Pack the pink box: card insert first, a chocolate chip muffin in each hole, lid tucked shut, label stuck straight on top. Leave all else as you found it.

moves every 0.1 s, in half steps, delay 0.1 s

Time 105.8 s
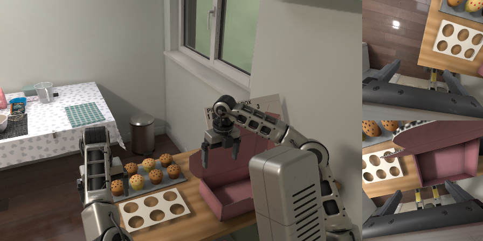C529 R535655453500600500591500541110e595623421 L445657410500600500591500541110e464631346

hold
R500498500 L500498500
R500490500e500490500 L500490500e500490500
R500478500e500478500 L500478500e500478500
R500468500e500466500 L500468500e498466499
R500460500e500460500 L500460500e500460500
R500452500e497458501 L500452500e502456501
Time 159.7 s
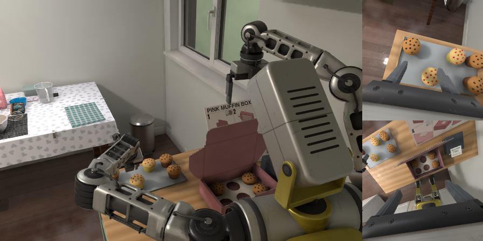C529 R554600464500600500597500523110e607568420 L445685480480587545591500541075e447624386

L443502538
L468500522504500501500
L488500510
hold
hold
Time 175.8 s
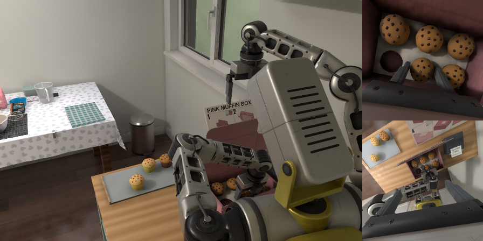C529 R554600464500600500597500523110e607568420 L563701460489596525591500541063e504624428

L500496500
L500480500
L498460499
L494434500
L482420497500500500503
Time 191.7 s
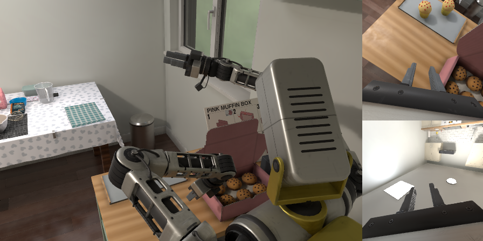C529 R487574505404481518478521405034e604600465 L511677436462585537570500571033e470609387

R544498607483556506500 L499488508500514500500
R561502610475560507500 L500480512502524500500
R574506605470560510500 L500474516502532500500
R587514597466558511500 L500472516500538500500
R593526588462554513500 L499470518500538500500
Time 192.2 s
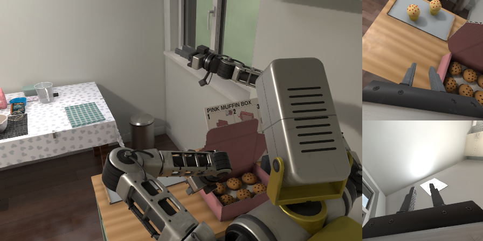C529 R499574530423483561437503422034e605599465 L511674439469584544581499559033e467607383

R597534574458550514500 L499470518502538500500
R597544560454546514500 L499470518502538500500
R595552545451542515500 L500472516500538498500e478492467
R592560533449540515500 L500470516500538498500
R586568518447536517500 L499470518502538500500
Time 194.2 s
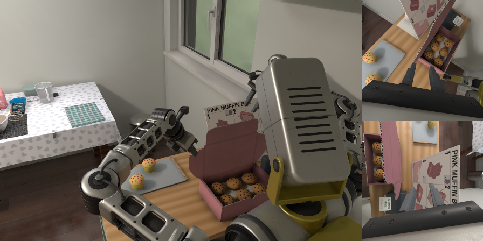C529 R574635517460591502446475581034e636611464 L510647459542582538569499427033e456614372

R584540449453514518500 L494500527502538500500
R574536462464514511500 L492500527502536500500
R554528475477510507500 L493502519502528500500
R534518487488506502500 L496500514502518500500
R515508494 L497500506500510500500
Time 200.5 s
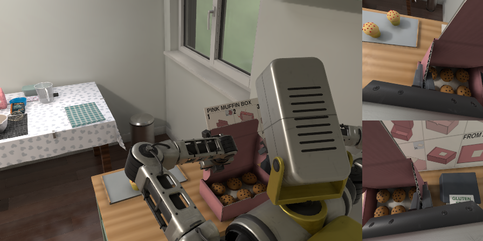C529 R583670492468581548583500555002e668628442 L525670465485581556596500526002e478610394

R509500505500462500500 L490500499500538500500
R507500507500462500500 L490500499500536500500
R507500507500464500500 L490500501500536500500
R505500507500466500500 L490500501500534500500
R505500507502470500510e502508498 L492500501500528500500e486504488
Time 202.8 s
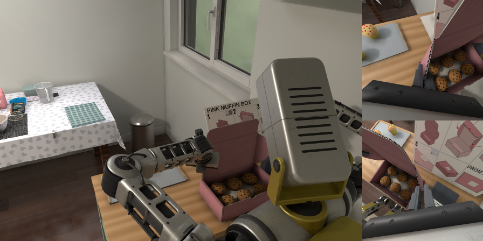C529 R593651496450584522539499592009e672628438 L522670465510581557598500482002e465613384

R452440558492476485500
R436450542492478485495
R417466517494482485500e411456558
R402480492496486487500
R401494472497490492500
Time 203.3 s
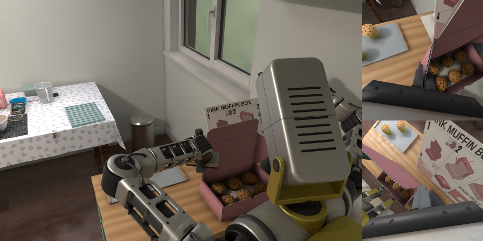C529 R579636508459591506518502598000e648618460 L522670465510581557598500482002e465612384

R403504460499492496500
R403506454500496498500
R404508450500498498500
R404508450498496498500e443484514
R406508451
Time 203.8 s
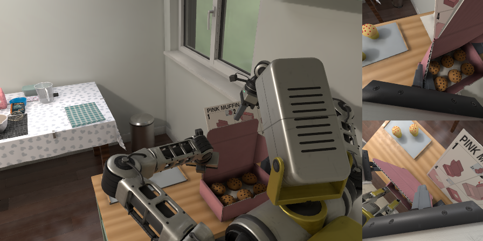C529 R553636497464593502512503599000e631614466 L522670465510581557598500482002e465612384

R406506451498496500500
R412506449498496498500
R447502442
R489500432
R518504432e533496495
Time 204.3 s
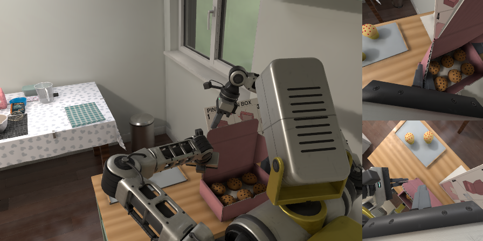C529 R531638485466594500509504599000e616610469 L522670465511581557598500481002e465612384

R526516433e541500494
R525534437
R521554448
R517570468
R510576485
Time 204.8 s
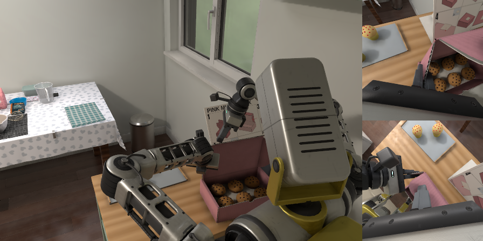C529 R535642468465594501510503599000e624612468 L522670464511580558598501480002e465613384

R504568501
R501552506
R504520499
R507482495 L498498502498500500510
R512442502 L498500502500502500508
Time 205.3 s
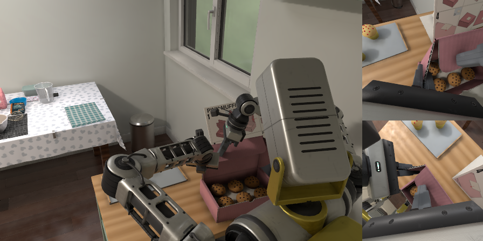C529 R537656466465594500509503600000e626617468 L522670465511581557598501481002e465613384

R524422517500500500510e509468491 L498500500502506500518
R554436536500500500509e538480485 L500502500502508500500
R580462550500500500508e561502480 L500500500502508500500
R593478555e566512477
R595482558500500500505e564514475 L500498498500502500500
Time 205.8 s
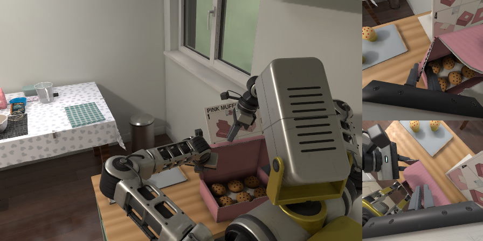C529 R547641472465594500509504600013e634614465 L521670465513581557597501476021e464613383

R593480555e558514474 L495484489
R593482555500500498506e550512475 L493466477500502500500
R593484555500496500500e544514476 L487442460500504500500
R589490555499490504504e540512475 L483426451500508500503
R570508546497482510500 L483440463500516500500
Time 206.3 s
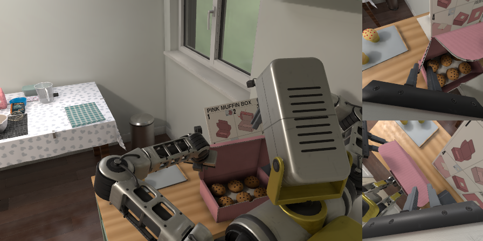C529 R570637486465594500509504600024e649617459 L521665461514581557597501474021e461609378

R549524537496474516500 L486464484503528496500
R530534530498468518500 L487488504503534494500
R519536523497468520505 L488502514505538495504
R516536518497468520500 L491506519505538495500
R516536518495466520500 L491506519505538495500
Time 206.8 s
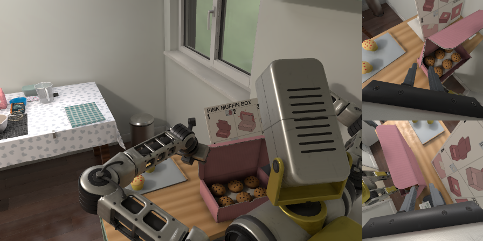C529 R585642497454587486483506598033e655622455 L516655456531579553587500451028e455612370

R516534518495466520500 L492506517505538495500
R516536518497468520505 L490508515505540495505
R518536519497468520500 L490506515505540495500
R520534519495468520500 L490506515507538495500e509532519
R518534519495468520500 L490506517507538495500e515528524
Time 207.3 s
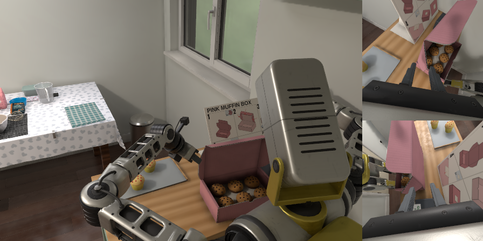C529 R589650501446578470456505590038e652625458 L514656460550575543567498426033e455624373

R518534517497468520503 L488506514505538495504e520526531
R514528514498476514500 L488506514505538495500e526524534
R509516509499484510500 L490506515507538495503e531514541
R506508503 L490506513507538495500
R504502501500496500500 L488506512505536497500
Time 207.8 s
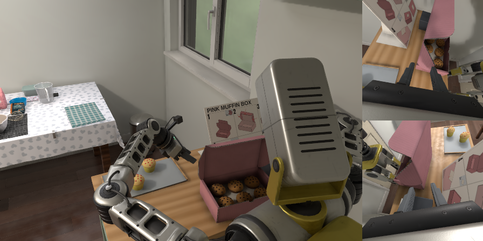C529 R593659506444567451433498575041e643628463 L511658465568570524534500406040e461630381

R500500500 L490506511503528496500
L493502507503520496500
L495502503
hold
hold
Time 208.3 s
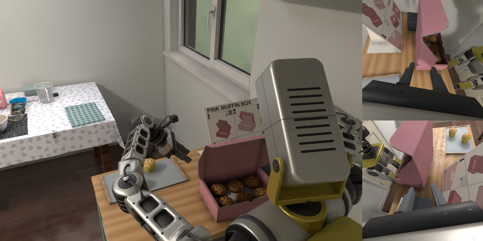C529 R593659506445567450432498573041e642628464 L508659467574566510511502401040e469631390

R508500485500508500500
R514500470500514500497
R521498463500516500500
R515500464500514500500 L502502500500502500500
R496514467 L514514504500510500500
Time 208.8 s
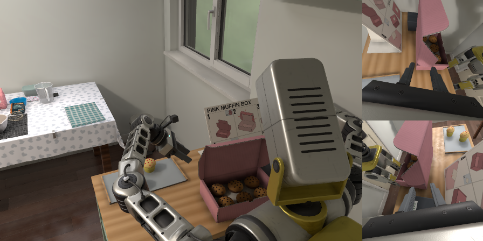C529 R596659502442567454437498578038e652629458 L508659467574567510512502401040e469631390

R478526471498502502505 L529526506500516500503
R468530471 L542530504500516500500
R466526471500500500504 L544526500500510502504
R464514471 L545514498500506500500
R465506475500500500503 L542504500500502500503
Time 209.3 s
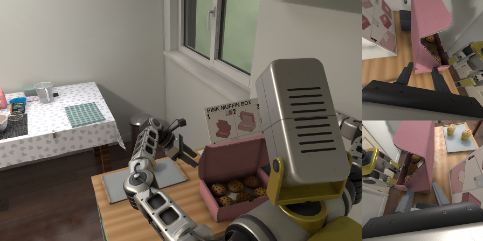C529 R592664493439567457441499581048e658630453 L515664468574567502501502400048e475633395

R466502481 L540502504
R466500483500500500495 L539502507500498500494
R464500483500504500500 L539500507500496500500e507494505
R461500487500510502484 L539498509500490500484
R463500493500520502500 L534498515500480498500
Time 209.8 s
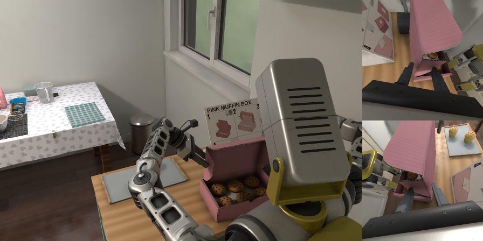C529 R582665487439567457442499581046e659630453 L526665469574567502501502400045e478634396

R464498499500526502490 L531500521500472498483
R469498506500528500483 L521500523500472498500
R476498511500526500500 L515500520500476498500
R487500508500516502500 L506500515
R495500503500504502517 L501500504500496500517
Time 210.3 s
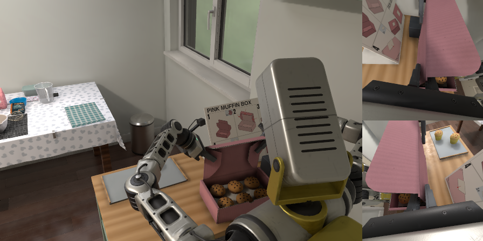C529 R574665487432567470458499591013e661630451 L533665473573567516520501402012e475634395

R505502497500492500500 L499500496500506500500
R513502494500482500526 L491500489500516500519
R523500495500476500500 L484502482500524500500
R529500496500472500508 L479502479500528500509
R534500501500476500500 L470500482500524500500
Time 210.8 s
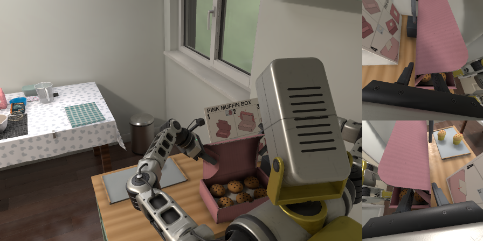C529 R576665487434567465452499588046e660630452 L532665472574567511513501401045e477634396

R537498509500484498505 L466496485500516500505
R544488520500492498500 L453486491500508502500
R547476527500496500503 L444476496500504502503
R546468531e499488504 L445470500
R539468528 L453470502500500500500
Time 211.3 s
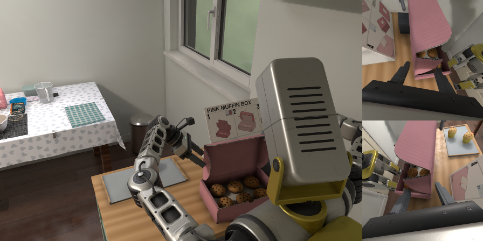C529 R587663490439567457441499581062e658630453 L521662469574567501500501400062e478632396

R522480517 L472480500
hold
hold
hold
R498500498505504495503 L505506495499496504500
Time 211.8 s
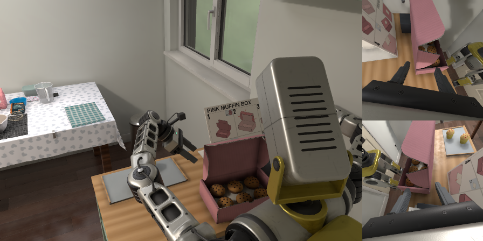C529 R592658494439567456441499581062e657629454 L514658469574567501500501400062e478629396

R497500495508506489509 L510514487499492510506
R493498491511508481500 L516526474498486518500e450500465
R489500488514510474506 L523534465497482524509
R490498486516512472500 L526540457494480525500
R490496486516514472506 L526540457494478525505
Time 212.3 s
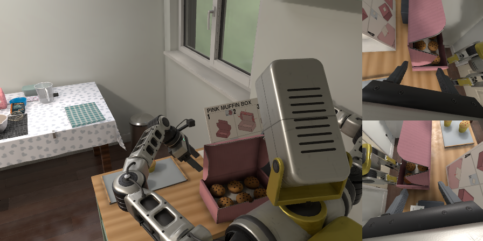C529 R590658492449579467446500584077e659628452 L519664463563577507511500401073e469630390

R492498487516514470500 L526540457494478525500
R492500487516512470506e496486499 L526542457494480525500
R492498487518512470500 L521558465495484522500
R492496487518512470507 L516574472498486518500
R491496489516514470500 L508578485499492510500e500514502
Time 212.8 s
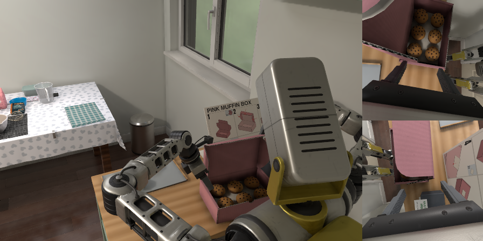C529 R588658489467593485456499590089e659625452 L525676453545589513528500404078e463627384

R490496486516514470506 L503568494499498504503
R484496484516512470500 L500550500
R472494480516512472500 L500532500
R445496474511510479500 L500520500
R418498468506504489500 L498522500
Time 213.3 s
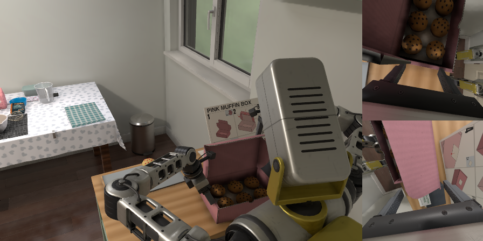C529 R584657485493600503467495594102e652623458 L526690451540591514531500405081e464631385

R402502466
R400502466e416480535
R399500468
R401498468500500500497
R414500464
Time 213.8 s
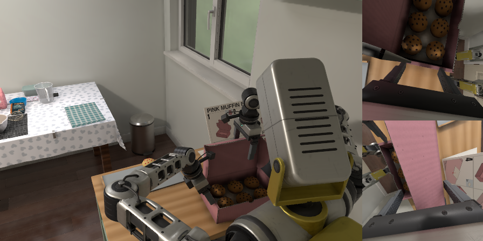C529 R560656475498600506468494595102e631618467 L526690451541590514531500405081e463632384

R433500458498500502500
R469500447492500499500
R502502440488500498500
R519508438488500496500
R521514438486500496500e508502499
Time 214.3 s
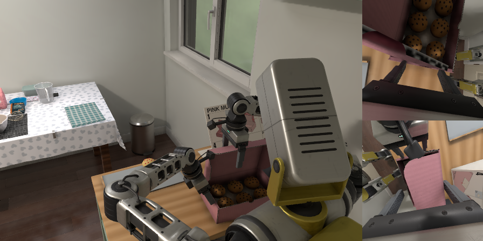C529 R547656462500600502469498595100e617617470 L526690451542590514531500405080e463632384

R521520438484500496500e510504499
R520528440484500496500e510508499
R518536444484500496500
R518546440481498493500
R514554445479496493500
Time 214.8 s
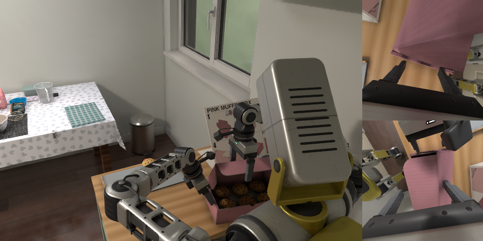C529 R553661445502600491470509595100e620618470 L526691451542590513531499405081e463632384

R508538469485498494500
R506520487
R503508496
R500502500
hold
R500502502498500500491
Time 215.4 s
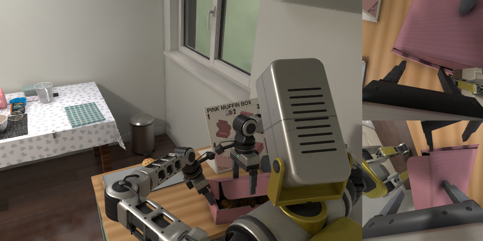C529 R555668439506598483469518593100e620623470 L526691451542590512531498405081e464633385

R500502502498504500500
R500502502500508500478
R497504504500514500500
R497506506498518500491 L497520504503500505500
R499506506498516500500
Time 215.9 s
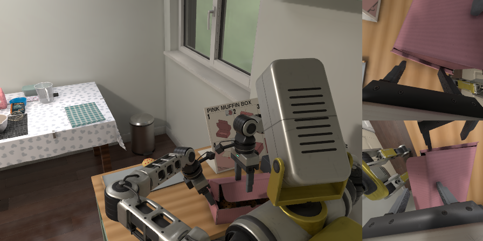C529 R555668439504598483474518595068e620623470 L526691451542590512531498405081e464633385

R499504504500512500500
hold
R500504502
R499504504504500501500
R499506504512500502500
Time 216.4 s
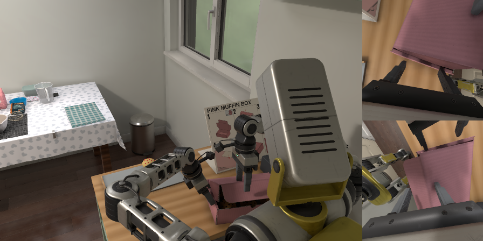C529 R554669439503598483483518597059e621623470 L526691451542590512531498405081e464633385

R499510504522500503500
R499512504530500504500
R499512506530500504500
R497512508526500504504
R498518514518500502500
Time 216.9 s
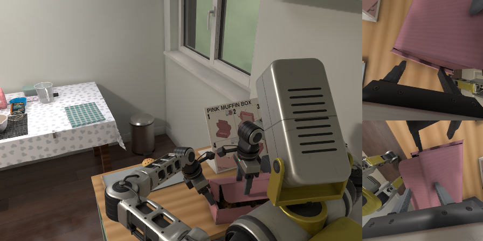C529 R554671440500600503483497598060e619621470 L526691451542590512531498405081e464633385

R497524520512500502500
R497526524510500501500
R496526526510500501497
R496522526
R497518524502500500500
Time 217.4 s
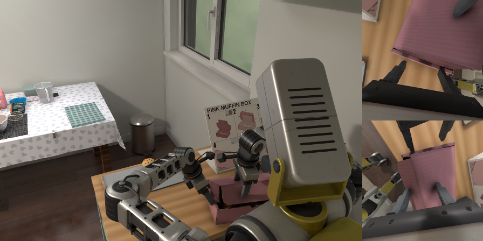C529 R554675444498599516483484597063e618623470 L526691451542590512531498405081e464633385

R498510516
R499504510
hold
hold
R500510502506500501500
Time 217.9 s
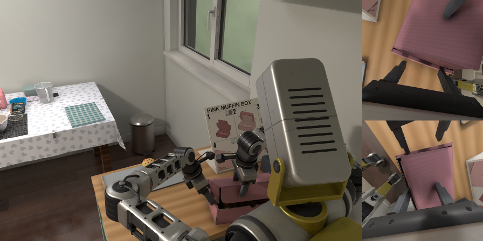C529 R553678447497599517483483597062e619624470 L526691451542590512531498405081e464633385

R500516498510500501500
R501522496512500502500
R501526494512500502500e484500502
R501526494510500501500e484504502
R501522496508500501500
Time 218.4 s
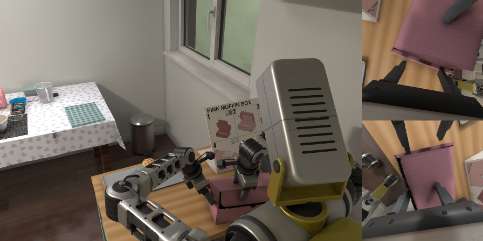C529 R553682446496597525484475595062e616625471 L526691451542590512531498405081e464633385

R500514498
hold
hold
R501508496496500499511
R502512488494500499530
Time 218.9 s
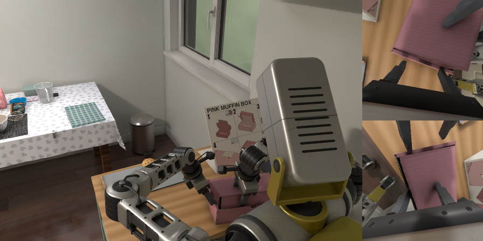C529 R554684445495595529484470594062e614626471 L526691451542590512531498405081e464633385

R502516482492500499500
R503516478488500498507 L496518501
R503524476480500497500
R503530480476500497500
R502530488480500497500
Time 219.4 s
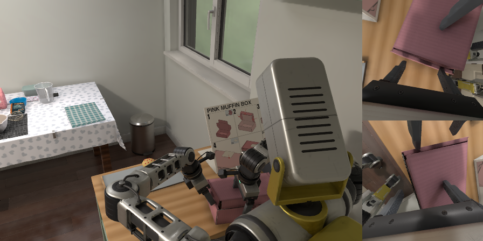C529 R554687441496597523484477596100e614628471 L526691451542590512531498405081e464633385

R503526494484500498500
R503528494486498496500
hold
hold
R498524498490498497497 L498508502
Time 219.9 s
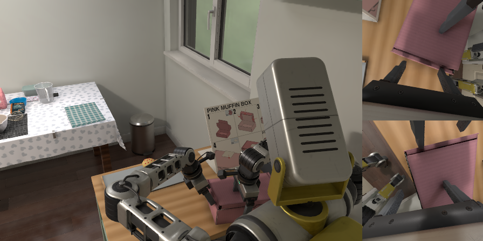C529 R554689439497599516484484597101e616630471 L526691451542590513531499405081e464633385

R496518501494498497495 L498496502
R489508507500500500500 L502488502501506504500
R484500510504498501496 L506482503502512502500
R482498516504498501500 L510486503502518500500
R483498518504498501500 L512496502502520500500
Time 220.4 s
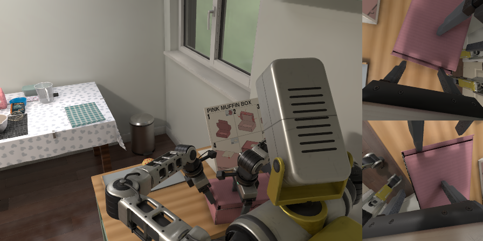C529 R553690441497598521484479596092e613629471 L527689451541591511527499404081e464631385

R486498516 L510510499502514500500
R488500512502500502500 L504518501500506500500
R493502507 L500520500
R497502504502500500497 L500518500
R499502506500498500500 L500518500500498502500
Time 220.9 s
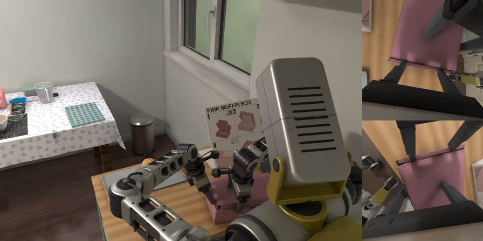C529 R549689444496597523484476596092e611629471 L528690451542591507517500401081e466633387

R499500510500494500500 L500518502500494502500
R500500516500490500500 L500518502500490502500
R501500520500486500500 L499518504500486500500
R501502522500486500500 L499518506502484502500
R499502522502484500500 L497518504502482502500e496496497
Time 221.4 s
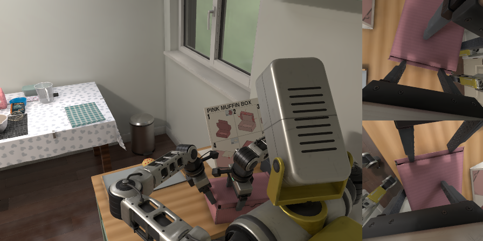C529 R549689447494597523477476594090e614629471 L528690451542590509523499403080e466633387

R497500522502484500500 L497518504502484502500e496492497
R497500522502486500500 L497518504502484502500
R500500518502488500500e510494497 L497518504501488504500
R498500514502492500496e506494499 L500518502501492504500
R501500504504496503500e502494498 L500522502
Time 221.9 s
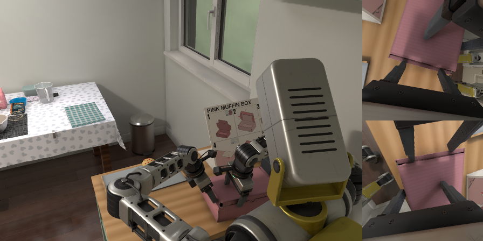C529 R549689450492597521465477591090e618628471 L528690452541590515536499407080e465631386

R503496496506498503487 L500524500
R505490491508500503500 L500528500
R506486489510500503490 L498532498
R504486488510500503500
R503488492508500503500
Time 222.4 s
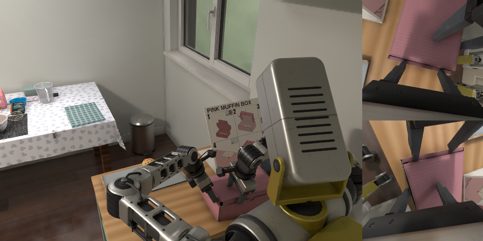C529 R550687449489596526464471589066e618627471 L528690453541590516538499407080e465631386

R501492496
hold
R500502502500500500500
hold
hold
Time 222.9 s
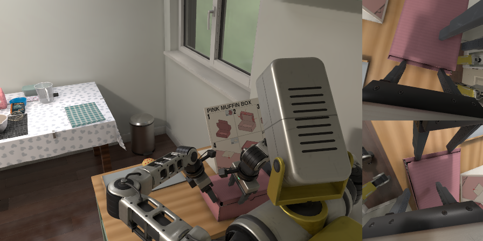C529 R551685447488595530464468588066e617626471 L528690453541590516538499407080e465631386

hold
R500500502
R497500504
R495500505502502500500
R493500507502504500496
R493500509504504501500
R492500511504504503500
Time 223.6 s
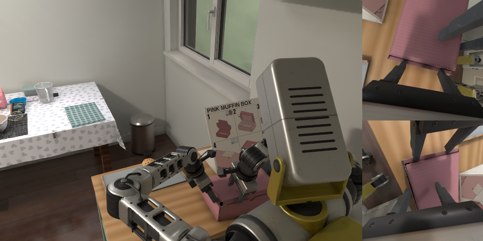C529 R550685448488594531466466588062e616626471 L528690453541590516538499407080e465631386

R493500509502504502500
R495498507
R495494507
R495488507498500500497
R495482507
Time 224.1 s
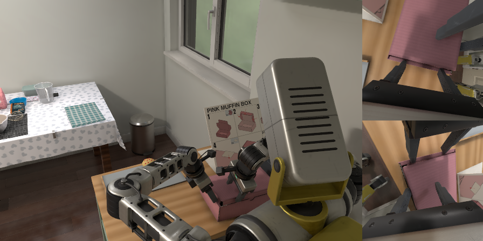C529 R549684449488594533468465588062e615626471 L528690453541590516538499407080e465632386

R495482509498500500500
R497486510498500500500
R497490504496502499500
R501498494494502499500
R504508488
